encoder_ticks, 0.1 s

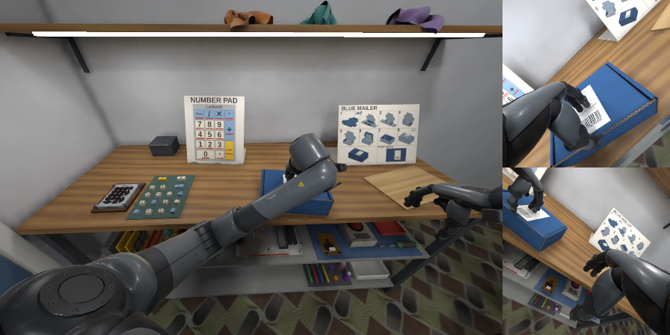R joints 74 102 -70 131 81 -45 35, 548 -250 1018, 7 3 -100, 93 37 8, 75, tips 16 1 124, 28 92 125, 6 92 125, -13 40 66. L joints 44 14 -32 104 8 -113 59, 593 69 961, -4 -1 -100, -95 -32 4, 56, tips 17 -10 123, 27 -81 124, 6 -84 125, -13 -40 66. Torso joints 588. Base. Head 24 36. Camera 131 36 1359, 74 33 -58, 41 -91 0
2886,3212,1251,3544,2966,1539,2446,75,16,1,124,28,92,125,6,92,125,-13,40,66,2549,2212,1689,3234,2135,758,2725,56,17,-10,123,27,-81,124,6,-84,125,-13,-40,66,588,0,0,2048,2322,2452

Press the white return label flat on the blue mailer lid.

2886,3212,1251,3543,2965,1539,2446,75,17,2,124,28,92,125,6,92,125,-13,41,66,2523,2211,1665,3281,2103,748,2741,57,17,-9,124,27,-83,124,6,-84,124,-13,-40,66,588,0,0,2048,2321,2453
